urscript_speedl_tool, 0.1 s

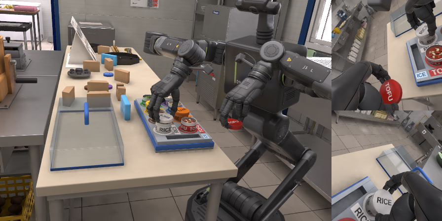R 24 368 875, 0 100 0, -79 0 -61, 50, tips 15 14 124, 24 79 125, 7 78 125, -10 43 56, -22 42 51. L 231 338 799, 0 100 0, 82 0 58, 50, tips 16 -14 124, 24 -78 125, 7 -79 125, -10 -43 56, -22 -42 51. Base. Camera 457, 3 37 93, 100 -8 0

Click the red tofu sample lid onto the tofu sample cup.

speedl(in_tool([0.002, -0.002, 0.053, 0.00, 0.00, 0.00]), a=5) # right
rq_move(162) # right
set_thumb([0.000, 0.000, 0.000]) # right
set_index([0.000, 0.000, 0.000]) # right
set_middle([0.000, 0.000, 0.000]) # right
set_ring([0.000, 0.000, 0.000]) # right
set_little([0.000, 0.000, 0.000]) # right
speedl(in_tool([0.000, 0.000, 0.000, 0.00, 0.00, 0.00]), a=5) # left
rq_move(162) # left
set_thumb([0.000, 0.000, 0.000]) # left
set_index([0.000, 0.000, 0.000]) # left
set_middle([0.000, 0.000, 0.000]) # left
set_ring([0.000, 0.000, 0.000]) # left
set_little([0.000, 0.000, 0.000]) # left
set_base([0.000, 0.000, 0.00])
